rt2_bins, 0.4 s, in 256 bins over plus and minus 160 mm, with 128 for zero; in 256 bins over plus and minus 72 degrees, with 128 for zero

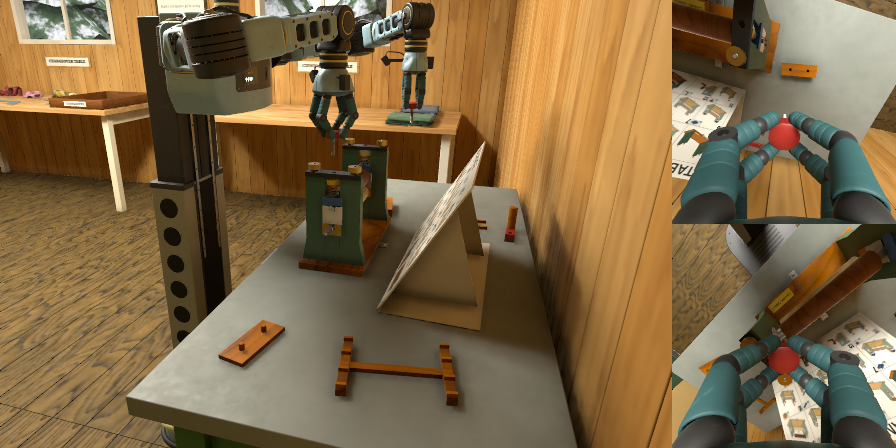R 373 -143 302, 0 0 -100, 64 76 0, 6, tips 19 -11 130, 19 12 130, -19 13 131, -19 -13 130. L 497 197 331, 0 0 -100, -24 97 0, 8, tips 19 12 130, 19 -12 130, -19 -12 130, -19 13 130. Base. Camera 681 -1135 481, -27 89 -36, 96 29 1

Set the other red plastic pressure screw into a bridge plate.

0 142 90 140 128 127 119 255 128 128 128 128 128 128 128 128 127 128 128 128 87 93 129 128 128 112 255 128 128 128 128 128 128 128 128 128 128 128 128 128 128 128
